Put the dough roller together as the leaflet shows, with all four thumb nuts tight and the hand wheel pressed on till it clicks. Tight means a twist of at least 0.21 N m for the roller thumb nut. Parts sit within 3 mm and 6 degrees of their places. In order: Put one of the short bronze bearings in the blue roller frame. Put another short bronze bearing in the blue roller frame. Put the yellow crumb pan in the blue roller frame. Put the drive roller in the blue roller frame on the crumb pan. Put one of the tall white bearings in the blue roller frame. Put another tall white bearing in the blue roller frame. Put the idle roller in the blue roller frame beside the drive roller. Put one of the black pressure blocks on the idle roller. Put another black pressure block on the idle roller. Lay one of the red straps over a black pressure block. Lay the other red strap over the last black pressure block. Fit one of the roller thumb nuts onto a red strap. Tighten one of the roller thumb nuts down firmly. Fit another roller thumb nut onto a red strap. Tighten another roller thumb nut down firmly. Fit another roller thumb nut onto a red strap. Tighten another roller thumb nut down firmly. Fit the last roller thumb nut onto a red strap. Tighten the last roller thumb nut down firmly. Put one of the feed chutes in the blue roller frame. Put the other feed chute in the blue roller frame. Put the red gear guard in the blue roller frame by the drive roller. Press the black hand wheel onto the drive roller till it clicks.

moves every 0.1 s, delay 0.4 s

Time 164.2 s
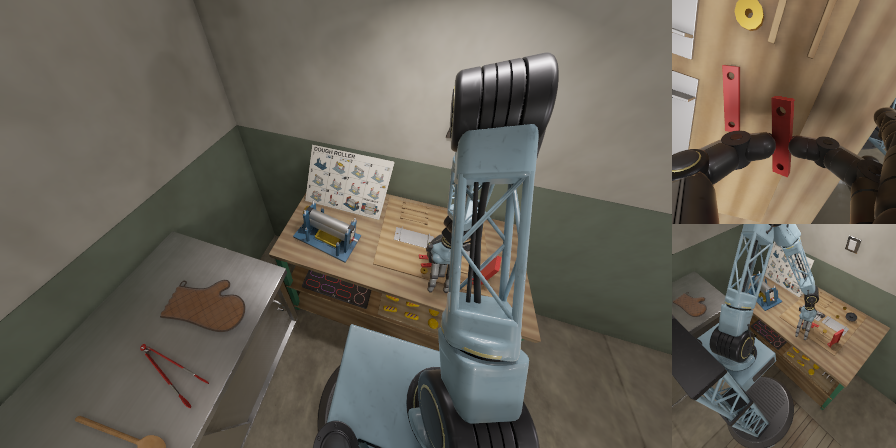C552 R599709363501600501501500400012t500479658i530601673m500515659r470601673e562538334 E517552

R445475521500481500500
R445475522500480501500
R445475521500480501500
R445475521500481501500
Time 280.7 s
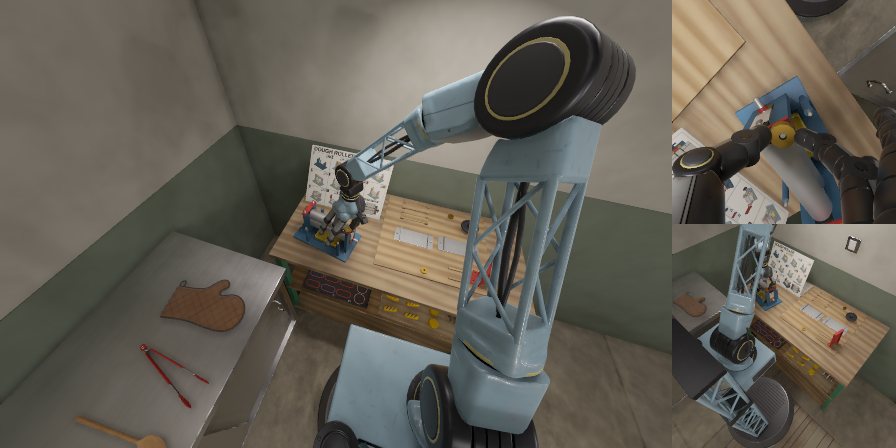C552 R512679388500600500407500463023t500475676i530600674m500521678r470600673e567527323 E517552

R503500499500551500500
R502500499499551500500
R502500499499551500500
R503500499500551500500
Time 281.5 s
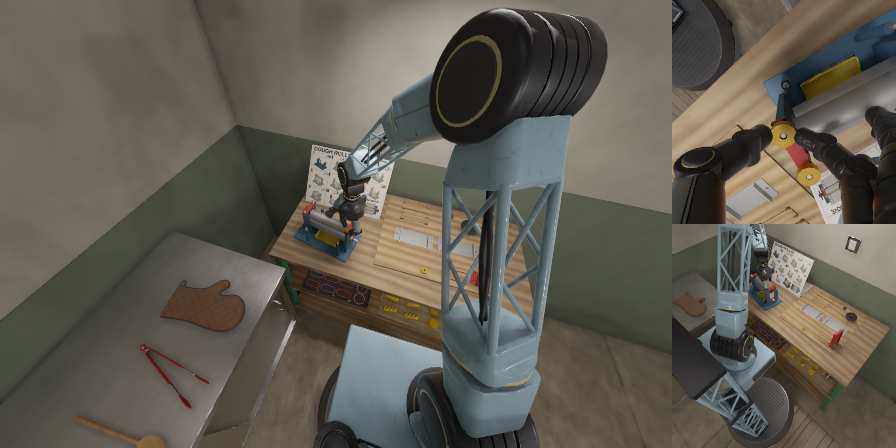C552 R513679389499600500460500592023t500475676i530595676m500521678r470595676e548523316 E517552

R502500498500549500500
R502500498500549500500
R502500498500549500500
R502500498499549500500
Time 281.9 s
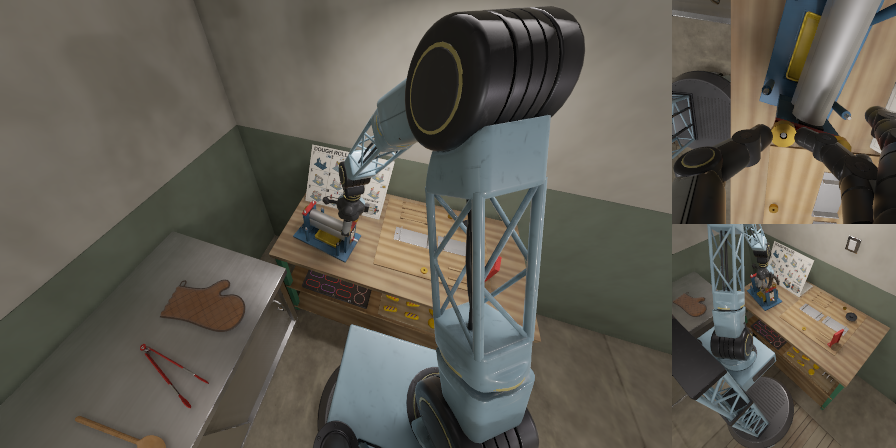C552 R513679388499600501525500597023t500475676i530595676m500521678r470595676e540522313 E517552

R502500498499548500500
R501500498500548499500
R501499498500549499500
R501499498500549500500
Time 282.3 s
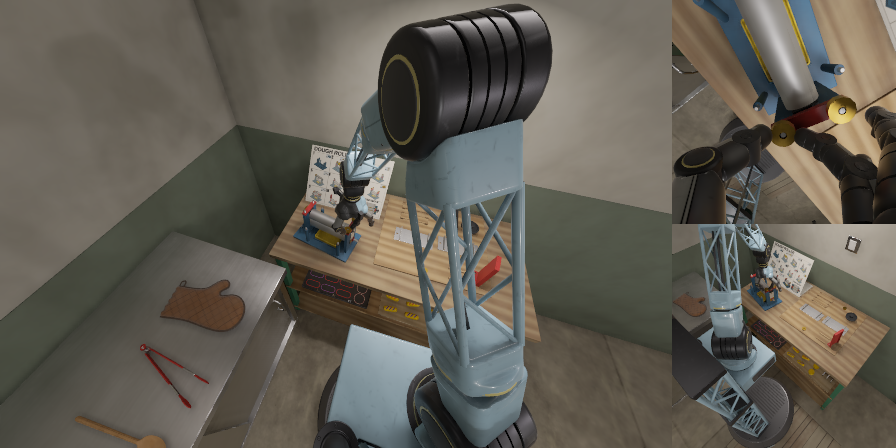C552 R513679388499600501589500546023t500475676i530595676m500521678r470595676e531523310 E517552

R501500499500549500500
R501500499500549500500
R501500499500549500500
R501499499500549500500
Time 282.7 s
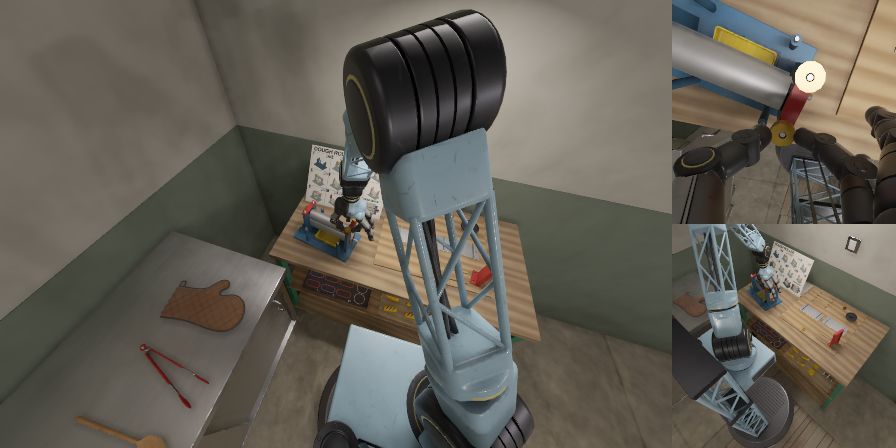C552 R513679388500600501597500475023t500474676i530595676m500521678r470595676e522524307 E517552

R501499499499545500500
R501500499499539500500e465517495
R501500500500528500500
hold
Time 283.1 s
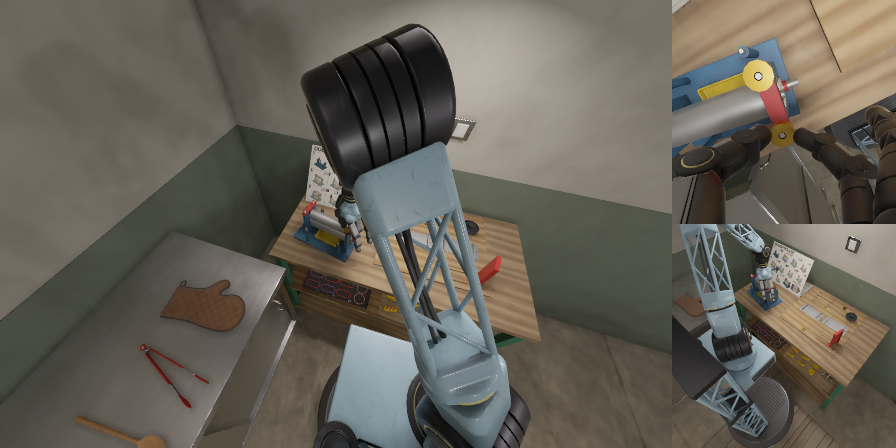C552 R513679388500600501554501416023t500474676i530595676m500520678r470595676e512526305 E517552

R502499499500502499500
hold
R502500499500500500500
R502500499500499501500t500505499m500494498
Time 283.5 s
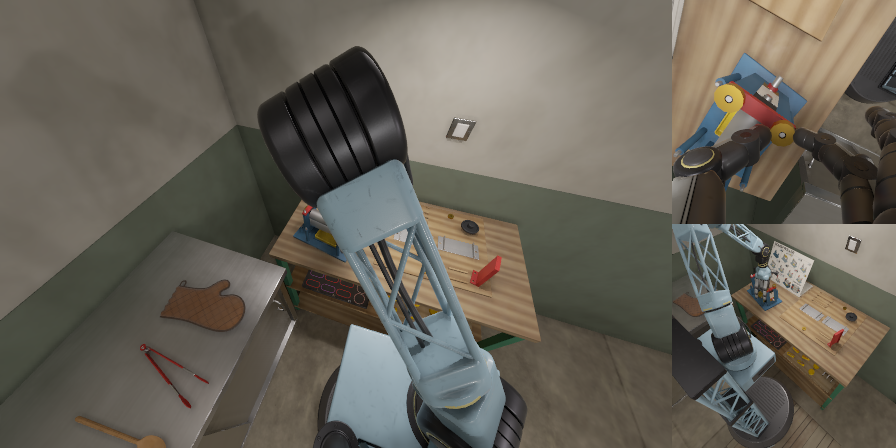C552 R513679388500600501507501400023t500474676i530595676m500520678r470595676e503530303 E517552

R502499499500497500500t500501500m500500501
R502499499500493500500t500499500m500501500
R502500499500486500500
R502501500500475500500t500499499m500501499
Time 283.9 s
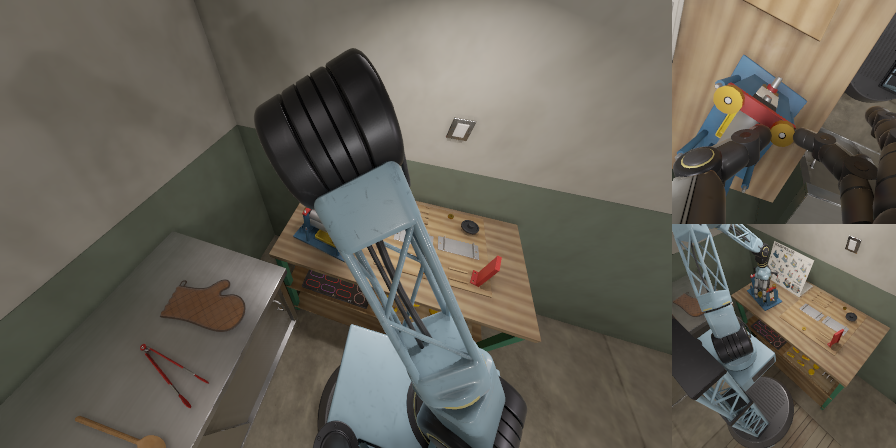C552 R513679388501600501506501400023t500474676i530595676m500520678r470595676e502530302 E517552

R501501499500461500500i500502499m500502500r500502499
R501500499500453500500t500496500m500505500
R502500499500450500500t500496500m500505500
R502500500500450500500i500503499r500503499
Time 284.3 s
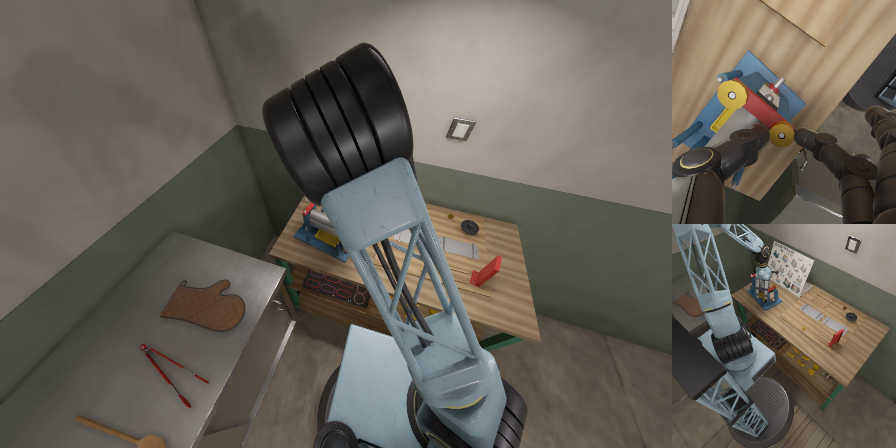C552 R513679388501600501523500403026t500472677i530595676m500521678r470595676e504530303 E517552

R502501500500450500500t500500499i500514492r500515492
R502501500500451501500i500520488r500520489
R502501500499451501500t500502500i500519488r500519488
R503501500500450500500t500501500i500515490r500514490
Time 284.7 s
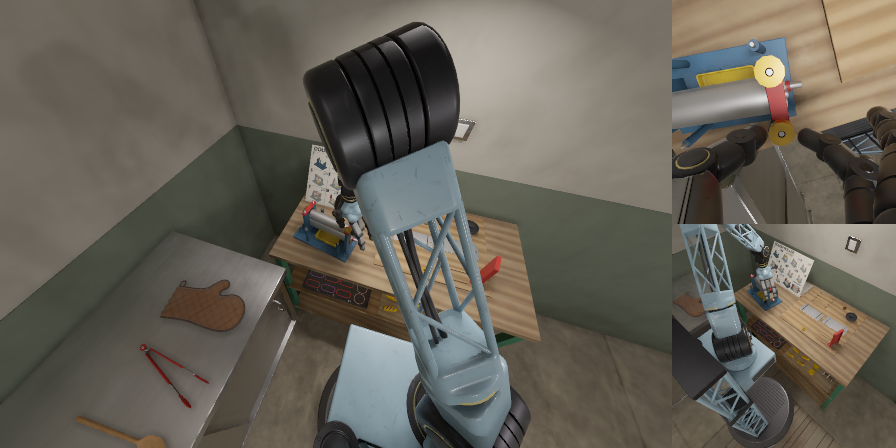C552 R513679388501600501580500440034t500469676i530596675m500526678r470596675e513526305 E517552

R502501501500450500500i500509493r500508493
R501500500500451501500r500505496
R502500500500451501500i500503497r500502498
R502500500500450500500r500505496e508504510
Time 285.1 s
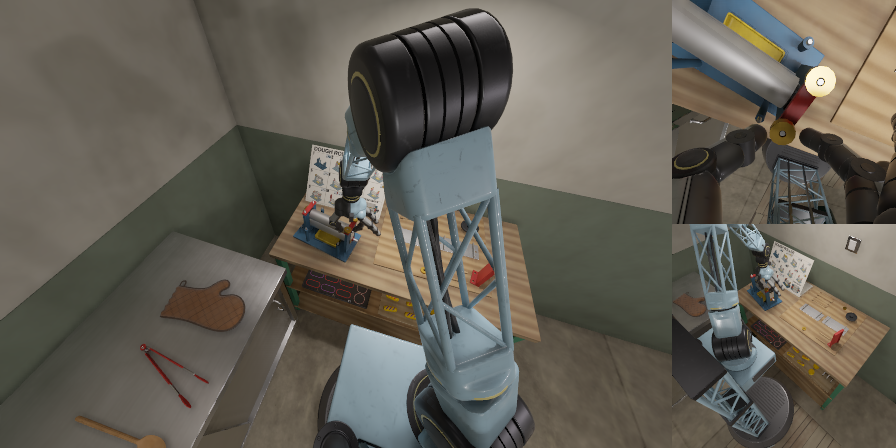C552 R513679388500600501599500511035t500469676i530617663m500527678r470617663e523524308 E517552

R501501500500450500500r500503497
R501501501500451500500
R502501501500451501500
R501501500499450501500
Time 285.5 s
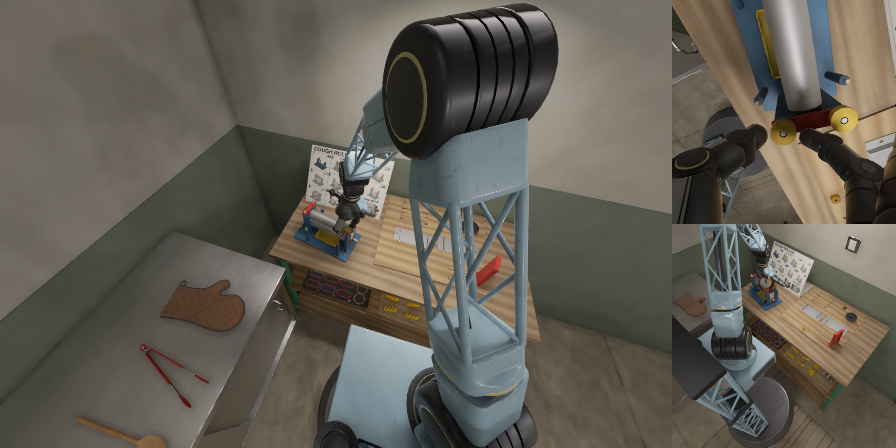C552 R513679388500600501565499576035t500470676i530622659m500527678r470622659e532522311 E517552

R501501500500450500500
R501501500500451500500
R501500499500451500500
R501500500500451500500
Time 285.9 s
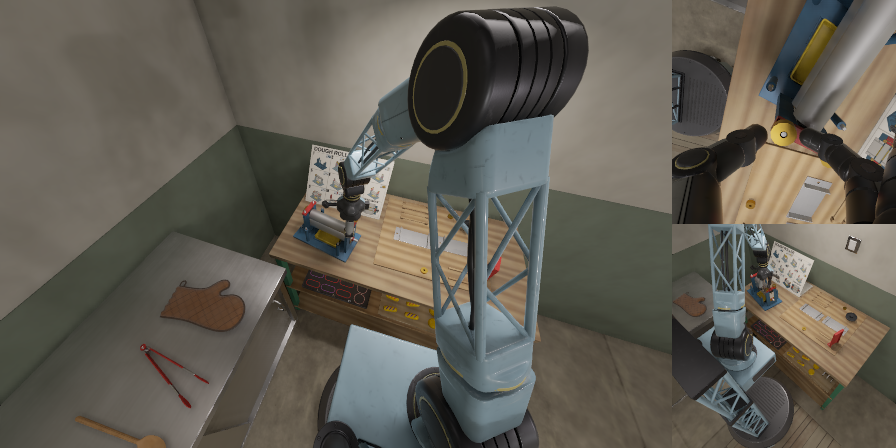C552 R513679388499600501496499600035t500470676i530622659m500527678r470625657e541522313 E517552

R500501500500450500500
R500501500500450500500
R501501499500451501500
R502501499499451501500
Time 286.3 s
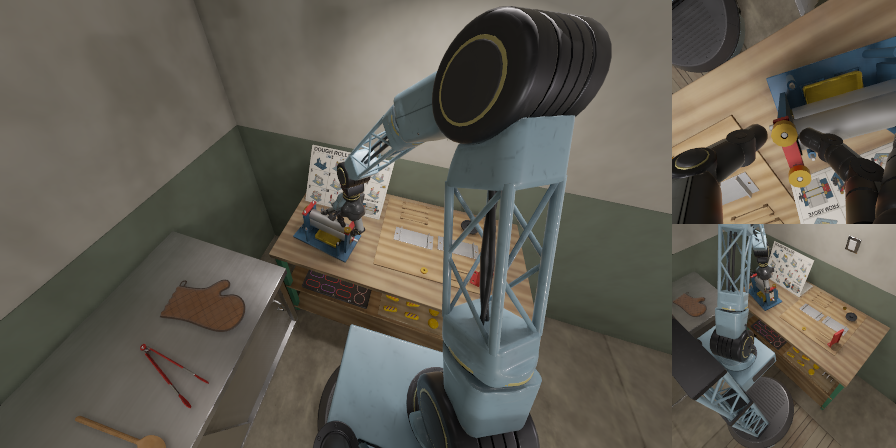C552 R513679388500600500429500570035t500470676i530622659m500527678r470625657e549523316 E517552

R502501499500450500500i500504496
R501500500500450500500
R500500499500451500500
R501501499500451500500
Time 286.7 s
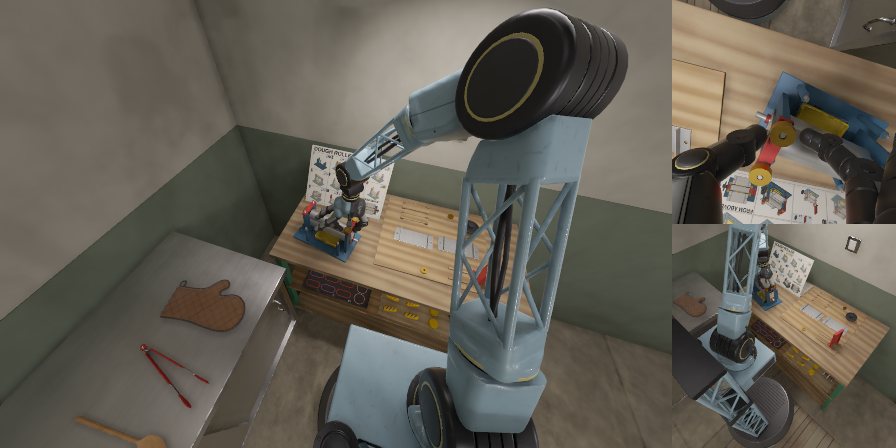C552 R513679388500600500400500503035t500470676i530622659m500527678r470625657e558525320 E517552

R502501499500451500500
R502501499500451501500
R502501499500450501500
R502501499500450500500
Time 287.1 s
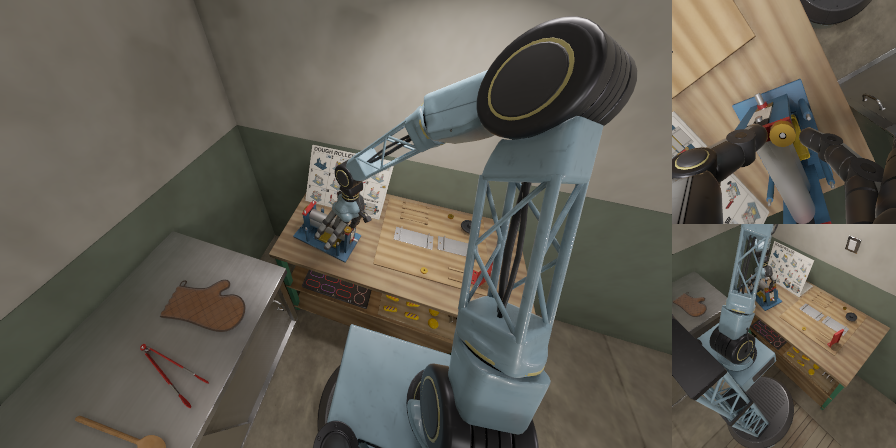C552 R512679388500600500425500434035t500470676i530622659m500527678r470625657e567528323 E517552

R501501499500452500500
R501501499500453500500
R502500499500458500500
R502500500500465501500
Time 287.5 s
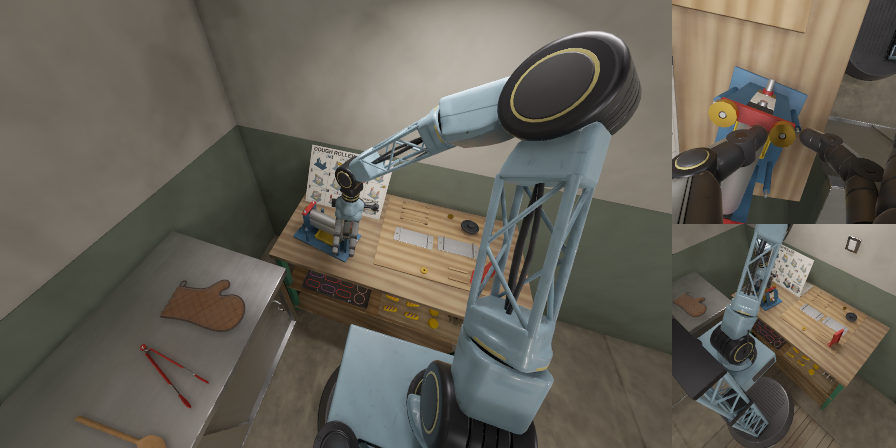C552 R513679388500600500491500400035t500470676i530622659m500527678r470625657e578532326 E517552

R501501500500479501500
R502501500500492500500
hold
hold
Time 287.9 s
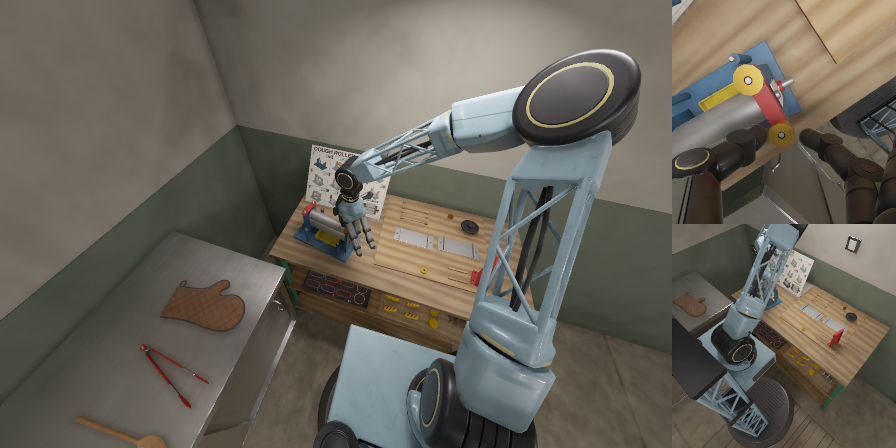C552 R513679388501600500555500416035t500470676i530622659m500527678r470625657e587537330 E517552

Rt500501500i500502498m500499500
R502501499500502500500t500505500m500495500
hold
R501501500501503501500t500505500i500503497m500495500
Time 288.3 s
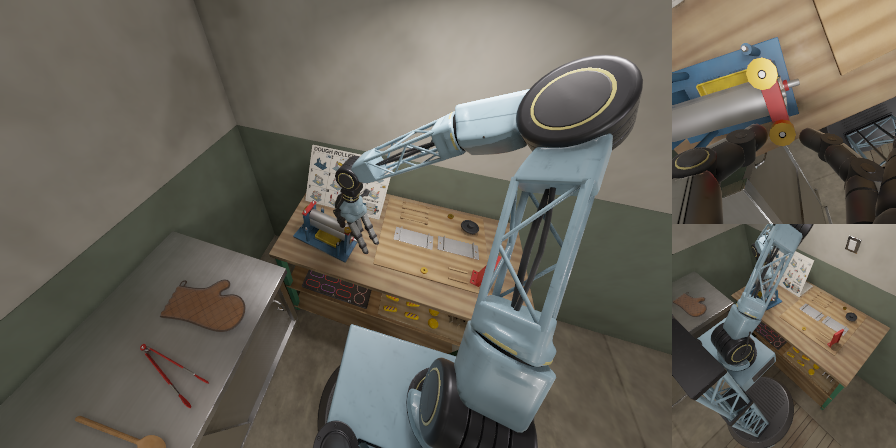C552 R513679388501600500565500424035t500470676i530622659m500527678r470625657e590539331 E517552

R502501500500503501500t500499500m500495500
R502500499500505500500t500501500m500499500
R501500500500508500500t500505499i500503497m500496499r500498502
R501500500500515500500t500509498i500499500m500492497r500493506
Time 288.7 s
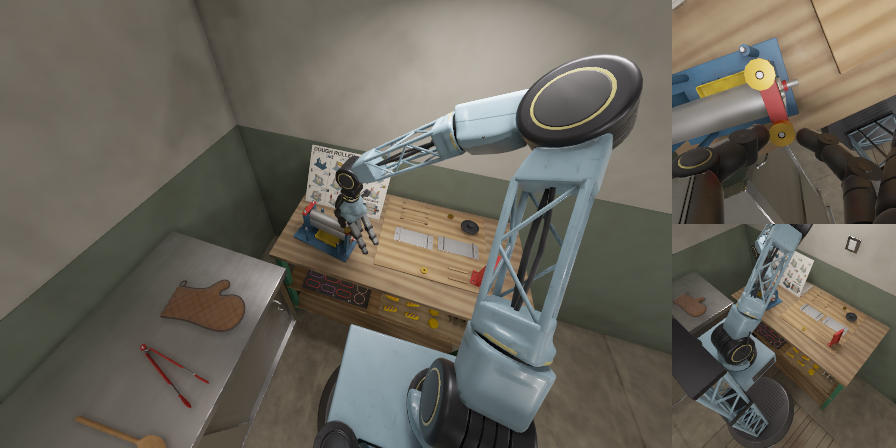C552 R513679388501600500564500423029t500472676i530621660m500524678r470625657e590539331 E517552

R501501500500523500500t500511496i500496504m500488495r500493506
R501501499500534500500t500510497i500494505r500492506
R501500499500543500500t500510497i500494504m500487496r500492506
R501500500500547500500i500494504r500492506
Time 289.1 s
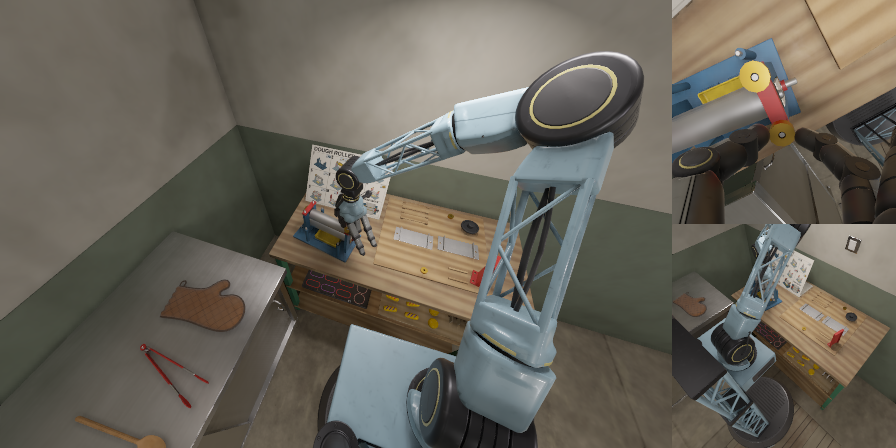C552 R513679388500600501555500417026t500473676i530620661m500522678r470624658e589538330 E517552

R502500500500548500500i500495504r500492505
R502500500500549500500i500493504r500492505
R502500500500550500500r500492505
R502500500500550501500r500492505
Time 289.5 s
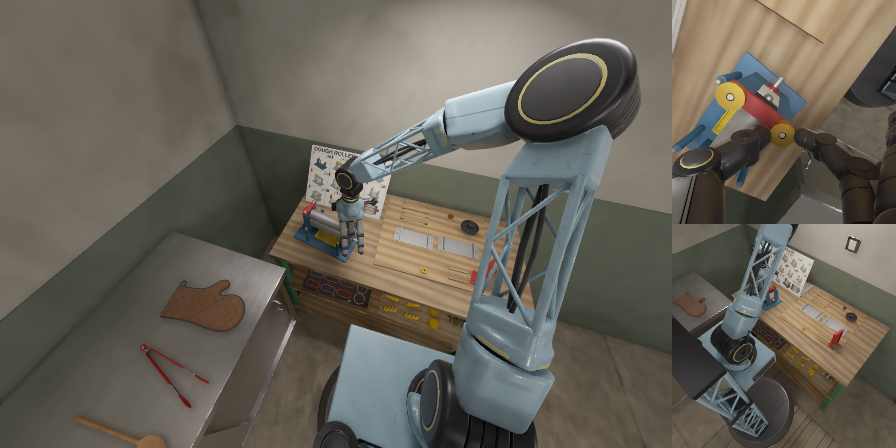C552 R513679388500600501504501400024t500474676i530612668m500521678r470614666e582534328 E517552

R502500500500550501500i500495502r500492504
R502500499499550500500i500495503r500495502
R502500499499550500500i500494503m500486495r500497501
R502500499500551500500i500495502r500496501
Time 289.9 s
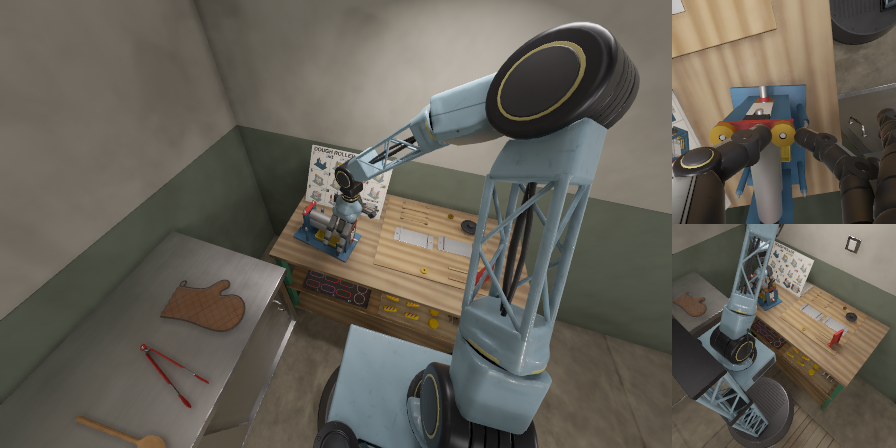C552 R512679388500600500435501424024t500474676i530604672m500522678r470604672e572529324 E517552

R502500499500551500500
R502500499499550500500
R503500499499550500500
R503500499500550500500
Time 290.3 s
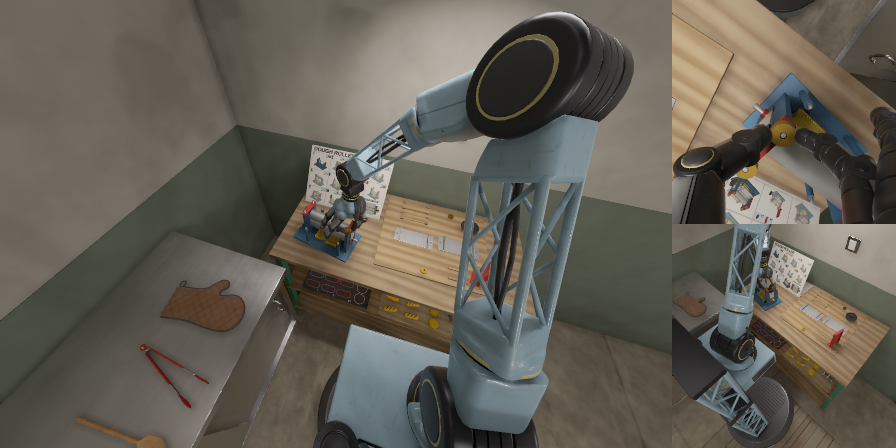C552 R513679388499600500401499489024t500475676i530598675m500522678r470597675e563526321 E517552

R502500499500550500500
R502500499500551500500
R502500499500551500500
R502500499500550500500
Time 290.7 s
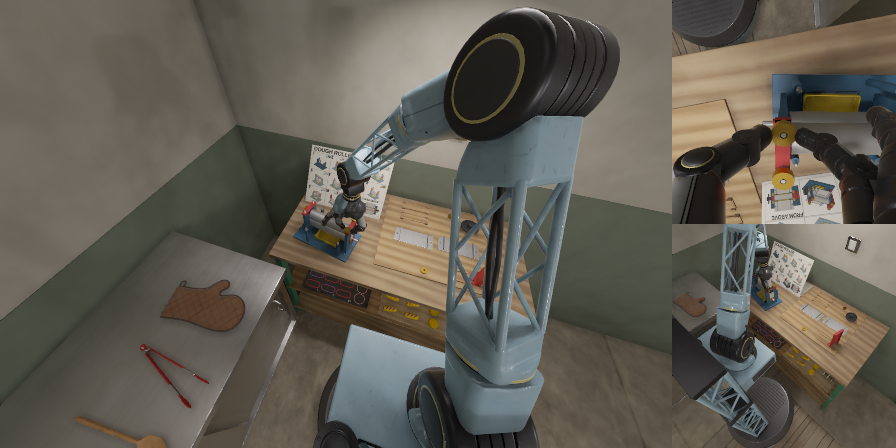C552 R513679389499600500421499561024t500475676i530595676m500522678r470594676e554524318 E517552

R502500499500550500500
R502500499500550500500
R502500498500550500500
R502500498500550500500
